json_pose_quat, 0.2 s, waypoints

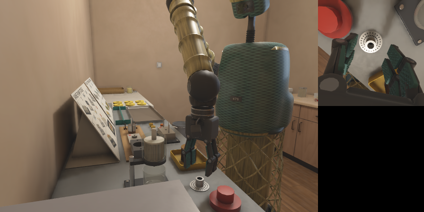R 741 95 74, 0 0 -100, 0 -100 0, 58. Base. Camera 1239 356 365, -75 -63 -21, -64 77 0
{"arm": {"position": [0.741, 0.095, 0.074], "rotation": [0.000, 1.000, -0.001, 0.000], "gripper": 0.058}, "base": [0.000, 0.000, 0.000]}

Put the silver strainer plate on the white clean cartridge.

{"arm": {"position": [0.739, 0.096, 0.033], "rotation": [0.000, 1.000, 0.003, -0.001], "gripper": 0.044}}
